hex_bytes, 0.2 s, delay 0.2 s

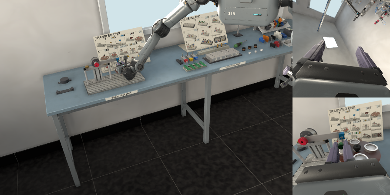R -265 877 1813, -36 8 93, 93 -4 36, 17. L 619 672 1095, -46 -28 -84, 74 40 -54, 94. Base. Camera 1871, -5 55 84, 100 9 0

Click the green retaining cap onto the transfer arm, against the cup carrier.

80780784C7F5809801FF4800800800800800800000800800800
